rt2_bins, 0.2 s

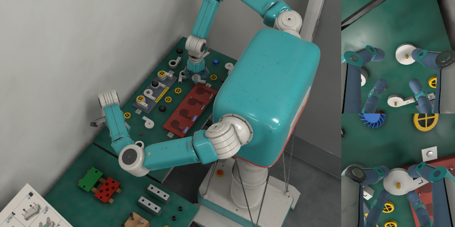R 372 -154 847, 0 1 -100, -45 89 1, 39, tips 0 -25 123, 26 0 123, 0 27 123, -26 0 122. L 525 256 860, 0 -1 -100, 98 20 0, 52, tips 0 33 123, 32 0 123, 0 -32 123, -32 0 123. Base. Camera -232 948 2415, 32 -46 -83, -86 -50 -6

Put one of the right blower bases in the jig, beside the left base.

0 120 168 128 127 128 111 185 128 128 128 128 128 128 128 128 128 128 128 128 128 128 128 128 128 128 151 128 128 128 128 128 128 128 128 128 128 128 128 128 128 128
